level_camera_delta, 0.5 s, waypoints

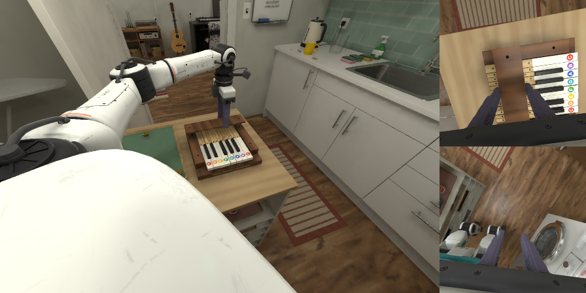R 372 271 -138, 0 100 0, 66 0 -75, 40. L 14 416 590, -1 100 0, 31 0 -95, 59. Base. Head 48 44. Camera 1346, 0 70 72, 100 0 0

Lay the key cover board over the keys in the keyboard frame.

R500500500 L506510501501500500490 B500500500
